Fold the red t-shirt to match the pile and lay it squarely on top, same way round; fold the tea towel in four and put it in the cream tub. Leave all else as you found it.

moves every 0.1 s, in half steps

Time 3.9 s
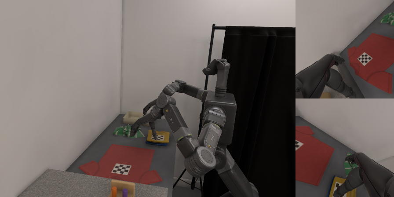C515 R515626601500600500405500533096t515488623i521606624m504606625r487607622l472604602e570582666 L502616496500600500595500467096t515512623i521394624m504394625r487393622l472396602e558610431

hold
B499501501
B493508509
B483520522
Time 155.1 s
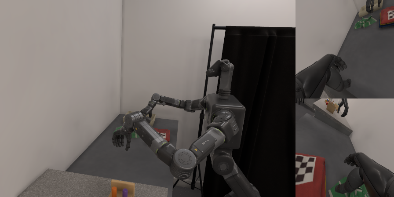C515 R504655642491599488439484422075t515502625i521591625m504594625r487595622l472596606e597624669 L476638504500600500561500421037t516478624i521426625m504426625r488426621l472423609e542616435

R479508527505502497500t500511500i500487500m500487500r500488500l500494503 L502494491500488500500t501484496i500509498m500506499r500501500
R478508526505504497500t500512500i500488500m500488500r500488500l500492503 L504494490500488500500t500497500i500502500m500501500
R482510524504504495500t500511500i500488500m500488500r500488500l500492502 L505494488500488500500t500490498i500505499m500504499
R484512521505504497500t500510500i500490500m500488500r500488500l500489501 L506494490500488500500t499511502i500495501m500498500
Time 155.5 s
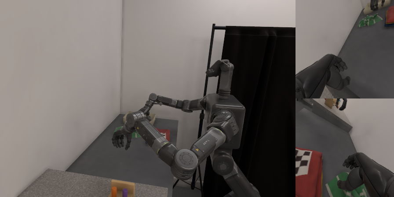C515 R499657647494599491437489423045t515516625i521575625m504578625r487579622l472587609e592624667 L477637503500600500568500426023t516469622i521432624m504430625r488427621l472425609e544616433

R486514519505504497500t500509500i500495500m500490500r500489500l500488500 L506494490500488500500m500499501
R485514517507502495500t500502500i500497500m500495500r500495500l500489500 L505494491500488500500i500496501m500498501
R488514514507502495500t500503500m500497500r500497500l500496500 L504494490500488500500
R489514509505504497500t500502499i500497500m500499500l500495500 L505494488500488500500
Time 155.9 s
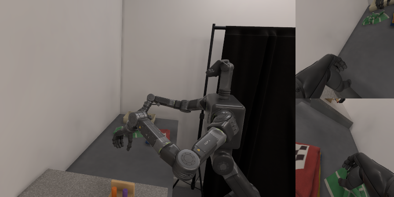C515 R496661651496600495435494424034t515521625i521570625m504571625r487571622l472576609e587624665 L477636501500600500574500433036t515479624i521428625m504428625r488427621l472425609e545615432

R493518508505504497500t501512498i500493499m500497499l500497500 L506494487500486500500
R496518505t500503500i500499500m500499500 L508492488500484500500
R497520503503500497500t500499500i500502500 L506492490500482500500
R496522502m500501501 L508492488500480500500
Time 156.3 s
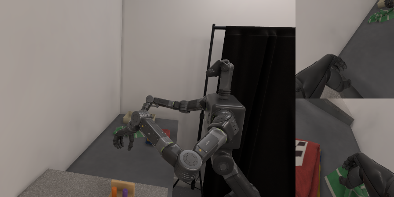C515 R495666652499600498434497425028t515526624i521569625m504569625r487571622l472573609e585625664 L478635499500600500582500442036t515479624i521428625m504428625r488427621l472425609e546614430

R496524502m500501500 L508494488500480500500
R499526502503500500500 L511494488500480500500
R500528500e498502499 L511492488500480500500
R500530500 L512492486500480500500
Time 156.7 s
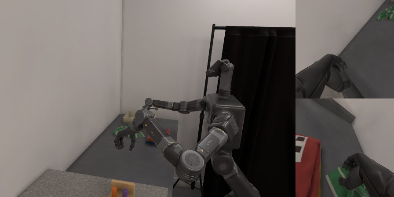C515 R494672652499600499434498425031t515524624i521570625m504570625r487571622l472573609e584626663 L480634496500600500589500455036t515479624i521428625m504428625r488427621l472425609e548614428

R499528502501502498500 L511492488500480500500
R500526500 L509494489499484502500
R501522498501500498500 L508496491500488500500
R503516500 L507496492500490500500
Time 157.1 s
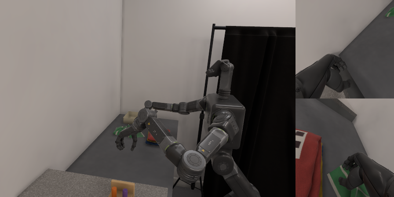C515 R494677652500600499434500425031t515524624i521570625m504570625r487571622l472573609e584627662 L482633494500600500594500465036t515479624i521428625m504428625r488427621l472425609e549613427

R503508500
hold
hold
L501498498500500500500
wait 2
R501496498 L503498497
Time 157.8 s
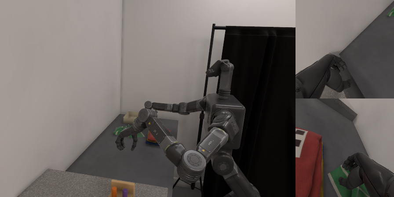C515 R494678652500600499434500425031t515524624i521570625m504570625r487571622l472573609e584628661 L482633494500600500594500467036t515479624i521428625m504428625r488427621l472425609e549613427

hold
hold
hold
R500502500
R500506500
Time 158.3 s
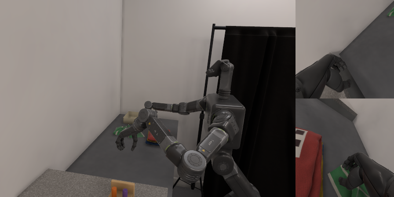C515 R494678652500600499434500425031t515524624i521570625m504570625r487571622l472573609e583628661 L482633494500600500594500466036t515479624i521428625m504428625r488427621l472425609e549613427

R501512498
R501516498
R501518498
R501518498
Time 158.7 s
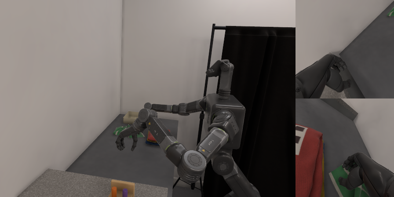C515 R494682652500600499434500425031t515524624i521570625m504570625r487571622l472573609e583629660 L482633494500600500594500466036t515479624i521428625m504428625r488427621l472425609e549613427

R501518498
R500518497
R500516497
R501512498
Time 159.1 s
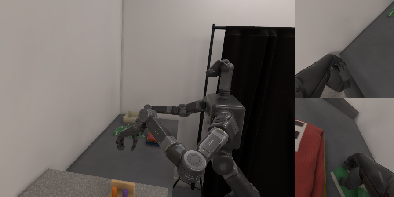C515 R494686652500600499434500425031t515524624i521570625m504570625r487571622l472573609e582631659 L482633494500600500594500466036t515479624i521428625m504428625r488427621l472425609e549613427

R500508500
R500506500
hold
hold
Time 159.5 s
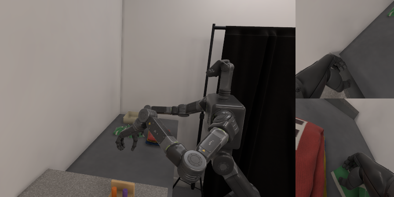C515 R493687652500600499434500425031t515524624i521569625m504570625r487571622l472573609e582631658 L482633494500600500594500466036t515479624i521428625m504428625r488427621l472425609e549613427

R498502490500502500500t500500501
R493502481500504500500
R485502468500506500500
R480502459500508500500
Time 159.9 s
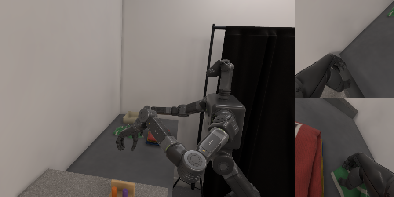C515 R491687648500600500431500427032t514522625i521569625m504570625r487571622l472573609e581632658 L482633494500600500594500466036t515479624i521428625m504428625r488427621l472425609e549613427

R479502455500510500500
R480502453500510500500
R480502453500508500500
R483502453500508500500t501502499
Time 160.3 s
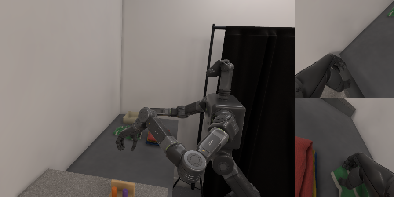C515 R487687639500600500427500431032t514523625i521569625m504570625r487571622l472573609e579633655 L482633494500600500594500466036t515479624i521428625m504428625r488427621l472425609e549613427

R483502453500510500500
R486502453500510500500
R488502450499510502500t501501500
R493502451499508502500
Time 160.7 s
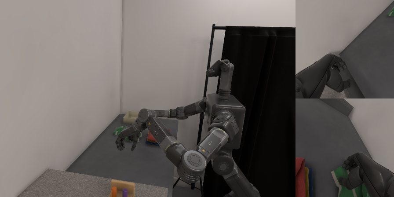C515 R484687629500600500422500437030t515524624i521569625m504570625r487571622l472573609e577635653 L482633494500600500594500466036t515479624i521428625m504428625r488427621l472425609e549613427

R493502451500508500500
R493502451500508500500i501502501e491502492
R492502448500510500500
R493502451500510500500
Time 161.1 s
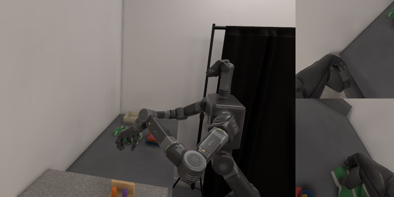C515 R482687620500600500419500441030t515525624i521570625m504570625r487571622l472573609e576636651 L482633494500600500594500466036t515479624i521428625m504428625r488427621l472425609e549613427

R494502449500508500500t500499500
R495502451500508500500
R494502449500508500500
R494502449500510500500i500502500
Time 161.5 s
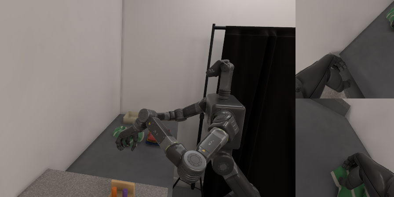C515 R480687609499600500415499447031t515524624i521570626m504570625r487571622l472573609e574638648 L482633493500600500594500466036t515479624i521428625m504428625r488427621l472425609e549613427

R494502449500510500500
R494502449501508498500
R494502449501508498500
R493502451500508500500
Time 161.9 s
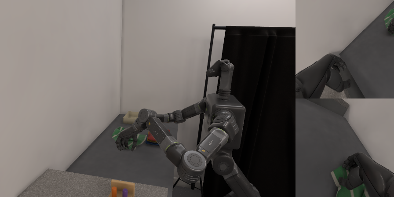C515 R478687598500600500412500453031t515524624i521570625m504570625r487571622l472573609e571639643 L482633493500600500594500466036t515479624i521428625m504428625r488427621l472425609e549613427

R494502449500510500500i500501500
R495502451500510500500t499500500
R495502451500508500500t499500501
R495502451500508500500i499501501
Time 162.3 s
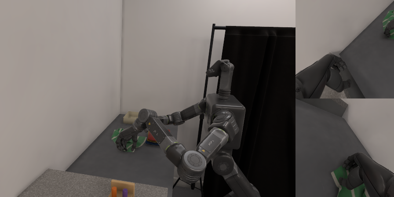C515 R477687588500600500409500458032t514523625i521570625m504570625r487571622l472573609e568641637 L482633493500600500594500466036t515479624i521428625m504428625r488427621l472425609e549613427

R494502452500508500500
R494502452500508500500t502501500
R495502451500508500500
R497502449500510500500i501500500
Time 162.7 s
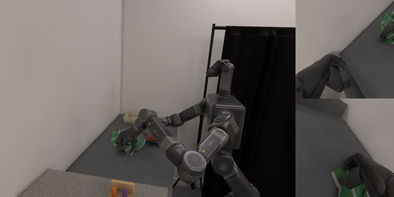C515 R475687578500600500407500464031t514524625i520570626m504570625r487571622l472573609e564643630 L482633493500600500594500466036t515479624i521428625m504428625r488427621l472425609e549613427

R497502452500510500500
R498502453500508500500
R500502452500508500500
R501502450500508500500t501500499i500500499
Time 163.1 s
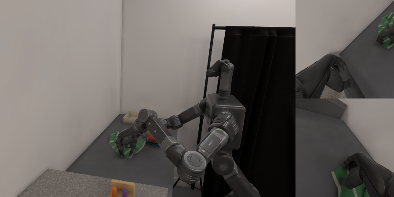C515 R474687569500600500405500469031t515524625i521570626m504570625r487571622l472573609e562644623 L482633493500600500594500466036t515479624i521428625m504428625r488427621l472425609e549613427

R502502449500508500500
R503502452500508500500e487500467
R503500452500508500500t501500500
R503500452500508500500t501502500r500495500l500495500
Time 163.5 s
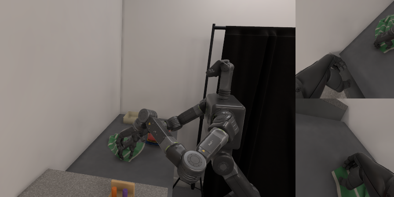C515 R474687558500600500403500475031t515524624i521570625m504570625r487570622l472573609e559644616 L482633493500600500594500466036t515479624i521428625m504428625r488427621l472425609e549613427

R504500450500508500500t501507499i500497500m500499500
R505500451500508500500t501512497i500495499m500497499
R505500451500508500500i500495499
R505500451500508500500t500504500i500498500m500498500r500498500l500498500
